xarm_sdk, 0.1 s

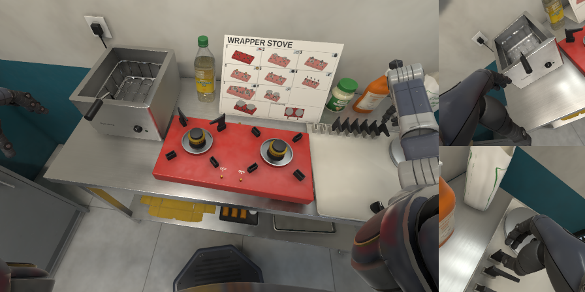R 494 -677 102, 12 -3 -99, -25 -97 0, 18, tips 15 30 125, 24 63 126, 6 63 126, -10 40 66, -22 39 60. L 421 380 312, 0 0 -100, -98 20 0, 96, tips 15 12 123, 21 -106 124, 4 -106 125, -13 -107 122, -28 -104 102. Base. Head -7 57. Camera 102 -9 666, 54 -6 -84, -12 -99 0
right.set_servo_cartesian([493.7, -677.2, 101.8, 179.9, -6.9, -14.8])
right.set_gripper_position(161)
right.move_thumb(14.9, 30.0, 124.7)
right.move_index(23.9, 63.2, 125.5)
right.move_middle(6.5, 63.4, 125.6)
right.move_ring(-10.0, 40.5, 65.8)
right.move_little(-21.6, 39.1, 59.7)
left.set_servo_cartesian([421.4, 379.9, 312.1, 179.8, 0.0, -101.4])
left.set_gripper_position(850)
left.move_thumb(15.1, 12.0, 123.1)
left.move_index(21.1, -105.7, 124.2)
left.move_middle(4.0, -106.2, 125.3)
left.move_ring(-12.5, -106.9, 121.5)
left.move_little(-28.1, -104.4, 102.2)
base.move(0.0, 0.0, 0.0)
head.move(-6.9, 57.3)

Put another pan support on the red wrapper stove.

right.set_servo_cartesian([493.9, -676.4, 94.0, 179.9, -6.8, -14.3])
right.set_gripper_position(159)
right.move_thumb(15.0, 29.9, 124.7)
right.move_ring(-10.1, 40.4, 65.0)
right.move_little(-21.4, 39.1, 59.8)
left.set_servo_cartesian([421.7, 379.6, 312.2, 179.8, 0.0, -101.4])
